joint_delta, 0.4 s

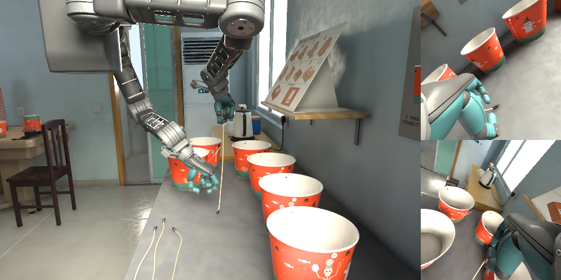R joints 87 22 -112 109 44 -45 61, 441 74 273, 0 1 -100, 66 75 1, 0, tips 18 39 105, 19 55 107, 7 45 63, -10 43 56. L joints 18 14 -80 96 -12 -66 62, 312 -98 74, 0 1 -100, -91 41 0, 12, tips 17 -28 106, 17 -66 108, 7 -44 74, -10 -40 66. Torso joints 555. Base. Camera 101 -957 453, 26 94 -21, 96 -27 -2

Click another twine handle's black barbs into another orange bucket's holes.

R492491501487494502501500t502517491i504482486m500500500r500500500 L499500500498499505502501t500500500i500500500m500500500r500500500 B500500500
